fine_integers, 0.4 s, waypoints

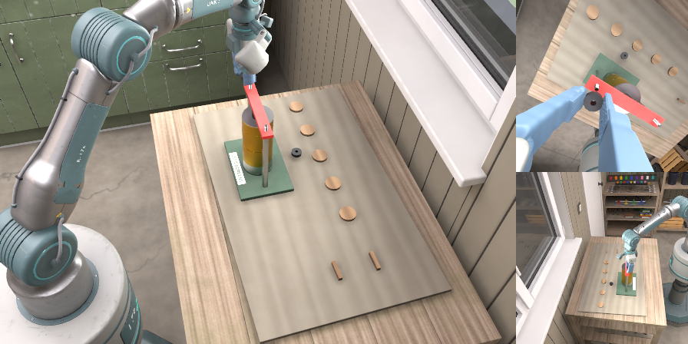R 459 492 286, 2 -5 -100, 46 -88 6, 27. Base. Camera 439 -571 1182, 3 64 -77, 100 -4 0
45882,49174,28561,29934,7387,156,2695,0,0,0

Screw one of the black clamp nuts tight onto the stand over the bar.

45873,48979,28581,29937,7376,150,1651,3,4,-1
